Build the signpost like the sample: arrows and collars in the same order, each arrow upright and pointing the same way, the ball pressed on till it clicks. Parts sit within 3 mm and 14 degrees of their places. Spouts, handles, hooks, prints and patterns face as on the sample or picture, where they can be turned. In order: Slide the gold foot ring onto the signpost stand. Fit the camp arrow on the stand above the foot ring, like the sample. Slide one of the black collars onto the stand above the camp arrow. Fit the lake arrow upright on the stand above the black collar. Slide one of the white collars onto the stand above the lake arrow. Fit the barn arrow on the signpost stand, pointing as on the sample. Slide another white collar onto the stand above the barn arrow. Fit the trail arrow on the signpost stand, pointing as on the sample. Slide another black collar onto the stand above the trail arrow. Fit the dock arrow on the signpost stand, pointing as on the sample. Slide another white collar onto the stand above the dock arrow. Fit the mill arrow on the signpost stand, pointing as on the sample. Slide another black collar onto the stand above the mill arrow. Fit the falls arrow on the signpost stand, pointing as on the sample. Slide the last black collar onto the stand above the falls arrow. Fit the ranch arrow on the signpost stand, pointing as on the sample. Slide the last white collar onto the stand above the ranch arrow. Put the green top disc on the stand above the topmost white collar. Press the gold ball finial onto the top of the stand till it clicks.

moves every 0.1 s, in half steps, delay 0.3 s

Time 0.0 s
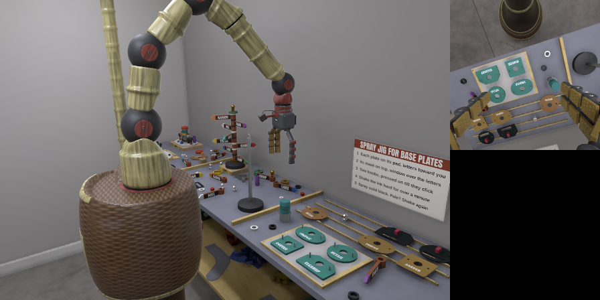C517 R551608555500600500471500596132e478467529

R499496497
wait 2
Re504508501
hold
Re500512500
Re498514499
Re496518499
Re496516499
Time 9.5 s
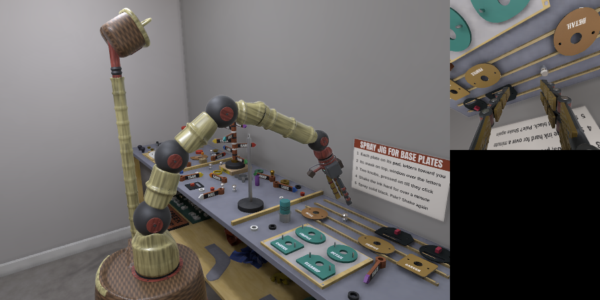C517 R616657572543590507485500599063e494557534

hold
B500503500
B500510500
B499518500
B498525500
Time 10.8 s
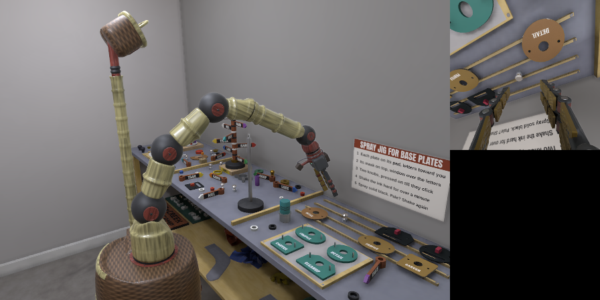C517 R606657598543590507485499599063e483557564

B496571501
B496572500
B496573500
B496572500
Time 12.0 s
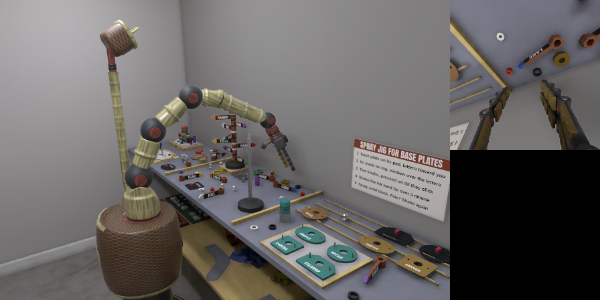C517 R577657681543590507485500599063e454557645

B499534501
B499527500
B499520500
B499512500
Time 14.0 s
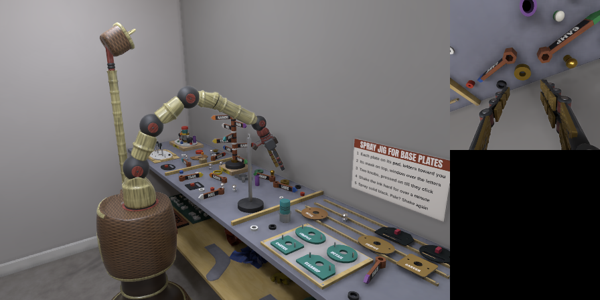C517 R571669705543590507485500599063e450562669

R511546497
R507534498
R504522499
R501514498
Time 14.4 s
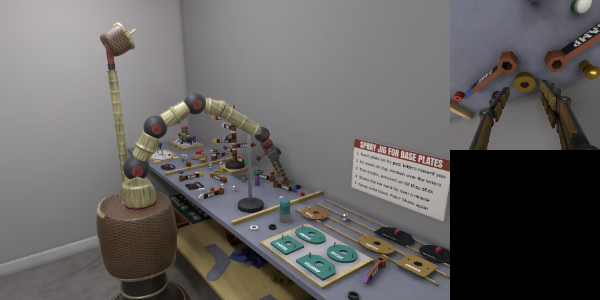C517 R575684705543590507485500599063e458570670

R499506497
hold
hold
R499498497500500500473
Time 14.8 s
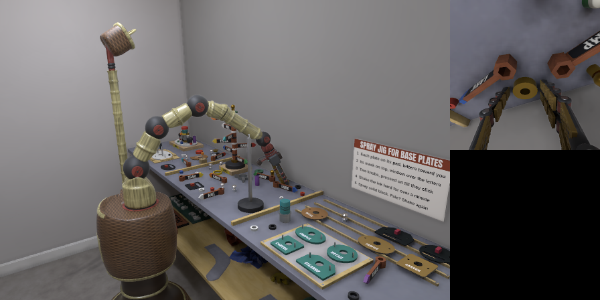C517 R576689705543590507485500599064e460573671

hold
hold
hold
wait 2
R499500497
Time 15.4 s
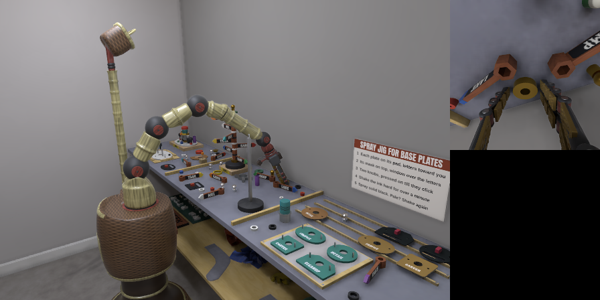C517 R576689705543590508485499599061e460573671

hold
hold
hold
R497484497
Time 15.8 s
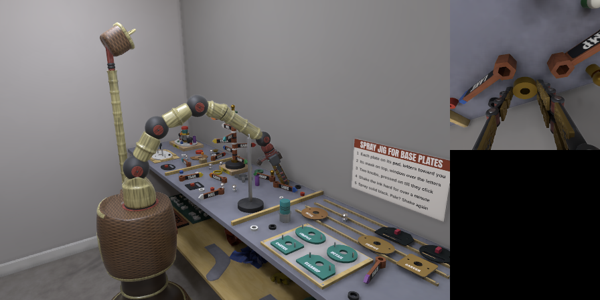C517 R576689705543590508485499599049e460573671

R491464495
R483428493
R474400488
R470386482
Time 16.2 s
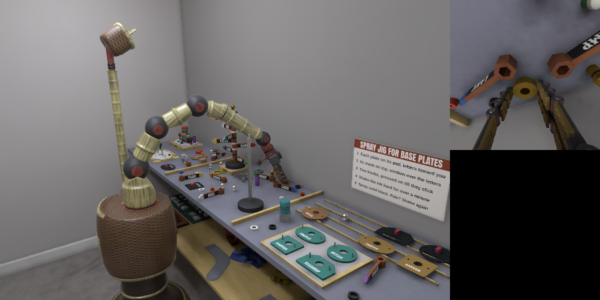C517 R576687704543590507485499599048e459571671

R467390473500498500500
R465394464
R462398455500498500500
R459406443500498500500
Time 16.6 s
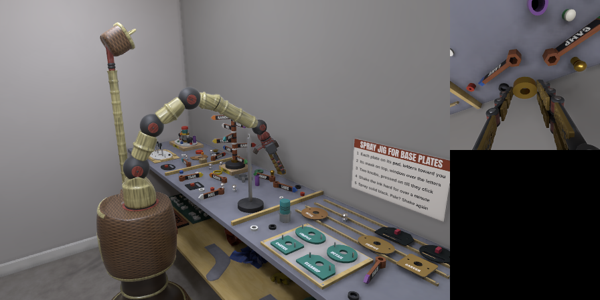C517 R569666701544590507484500599048e448560666

R456412434500496500500
R455416429499496502500
R456418427499496502500
R456418427
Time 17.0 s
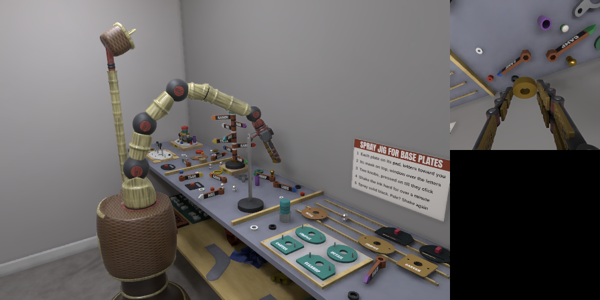C517 R561647690544589508482500598048e435549659

R456418427500498500500
R455416429500498500500
R455416429500498500500
R456412432
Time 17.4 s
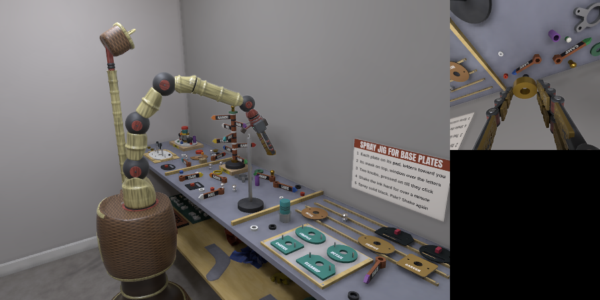C517 R551631676543590510479500598048e422541652

R458412432499498502500
R460412435
R461410436
R459408437
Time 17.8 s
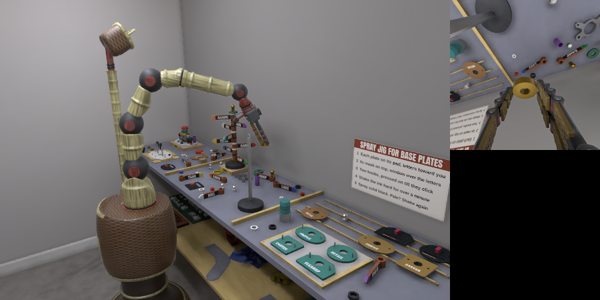C517 R542614662543590510478499597048e409537647

R459408437
R455416436
R454426433500498500500
R453450437500494500500
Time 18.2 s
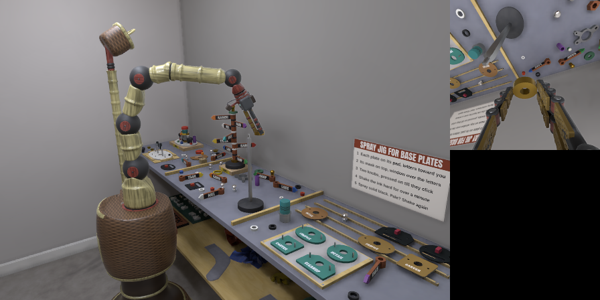C517 R535599651543590511477499597048e402534645

R457474445498492499500
R470496463498494499500
R483504482
R494506494
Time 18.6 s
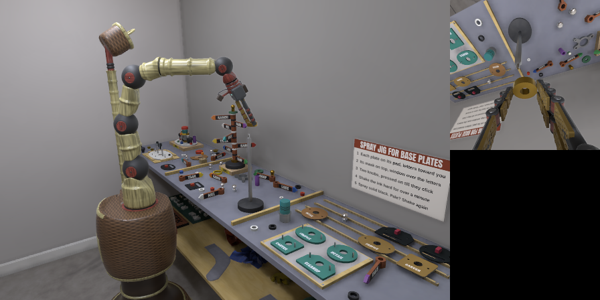C517 R524587636542590512473499596048e392533643

hold
hold
hold
hold
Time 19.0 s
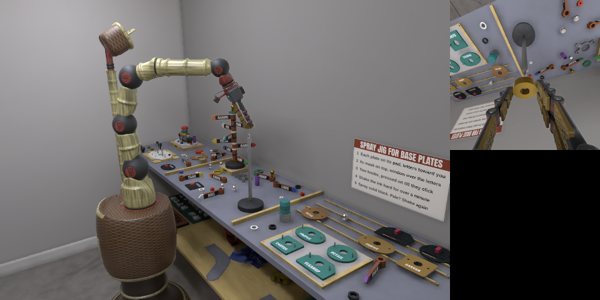C517 R523588634542590512473500596048e391533643

hold
R497494501
hold
hold
R496496501
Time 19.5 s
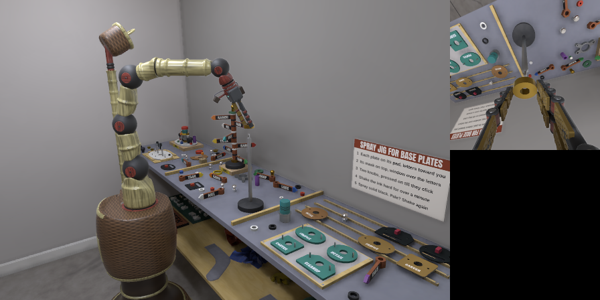C517 R522588634542590512473500596048e391533643

hold
hold
R498512499
R498528499
R496538499
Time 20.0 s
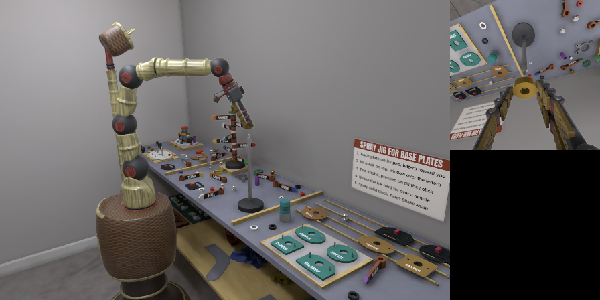C517 R522588634542590512473500596048e390533643

R496536501
R496534501
R496530501
R496528499
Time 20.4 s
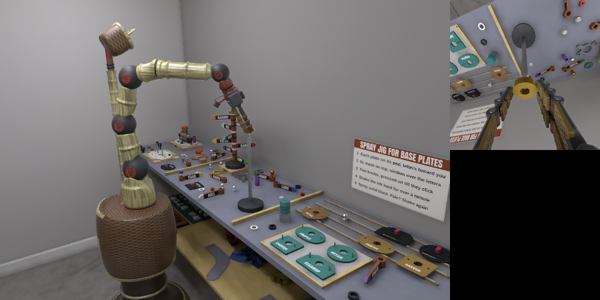C517 R522596634542590512473500596048e390533643

R496530499
R498546499
R498564499
R498582499
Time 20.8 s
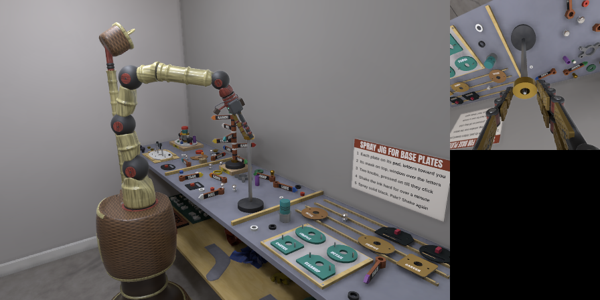C517 R522602634542590512473500596048e390533643

R496588499
R496594499
R496594501
R496594501
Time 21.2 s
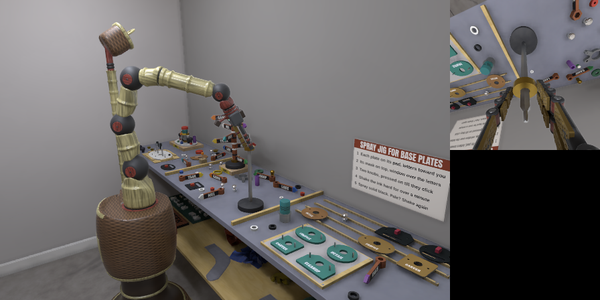C517 R522620634542590512473500596048e393535643

R496594501
R496594499
R496594499
R498594499
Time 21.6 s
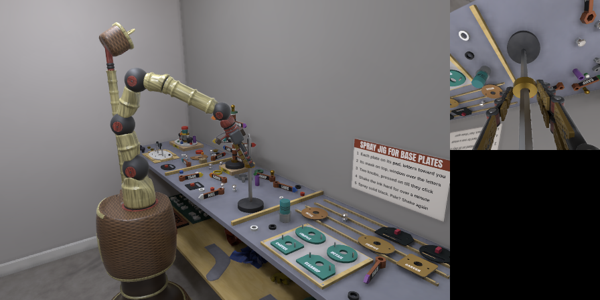C517 R522641634542590512473500596048e399537642

R497594501
R496592501
R496584501
R496568499
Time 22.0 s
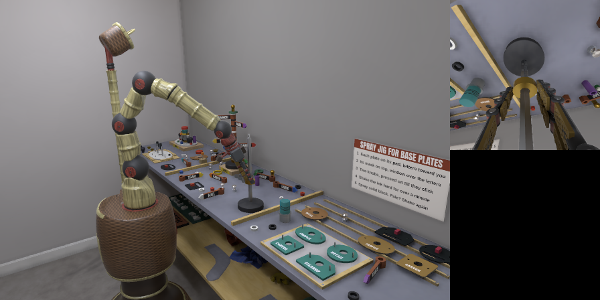C517 R522662634542590512473500596048e408541640

R497550501
R497532501
R497520501500500500514
hold
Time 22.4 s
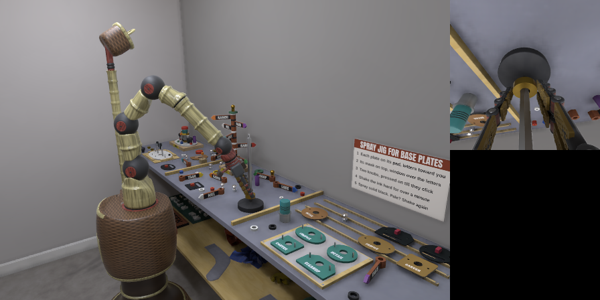C517 R522677634542590512473500596048e415545639

R498498499
hold
hold
hold
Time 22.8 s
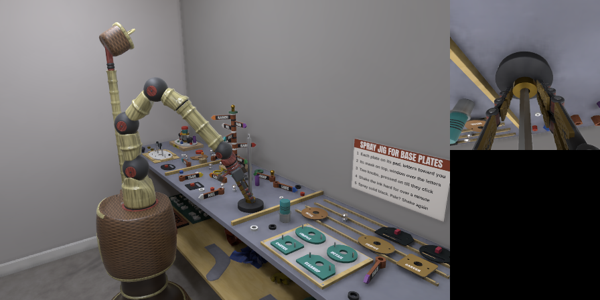C517 R522681634542590512473500596053e418547639

hold
hold
R486486498
R471472497500498500500
R450450499500492500500
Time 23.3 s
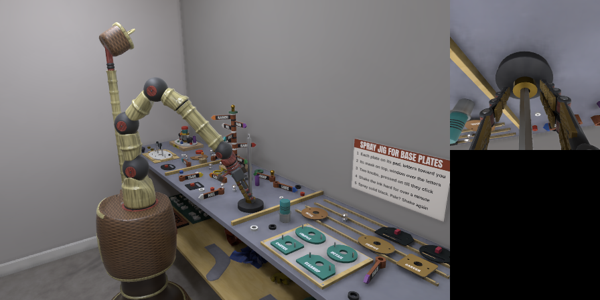C517 R522681634542590512473500596063e418547639

R439436508500486500500
R448436532500478500500
R468450555499470502482
R491470570499464502500
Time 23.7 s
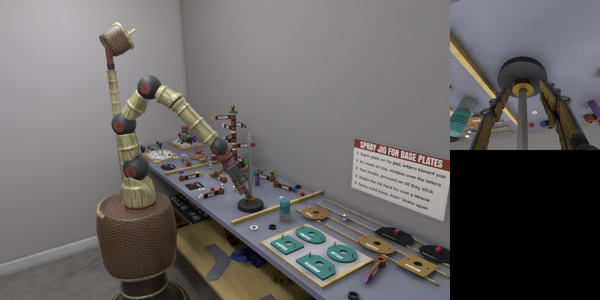C517 R514673634542590514468500595063e406543640

R507482580499460502500
R515486584501460503500
R519486586502460501500
R526484586502462501500
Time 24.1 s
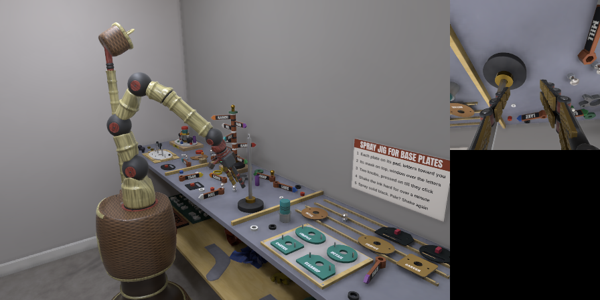C517 R510666646538590521449501586063e401541642

R531482587502462501500
R541482588502460501500
R550484589503460499500
R557484581501460498500
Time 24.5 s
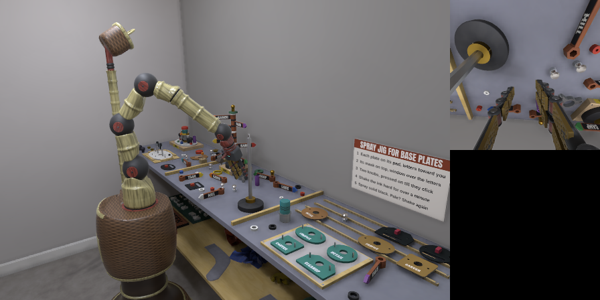C517 R516663666528591532425500566045e409543645

R561484572501462498500
R562484563502462501500
R562486555502462501500
R564488549501462498500
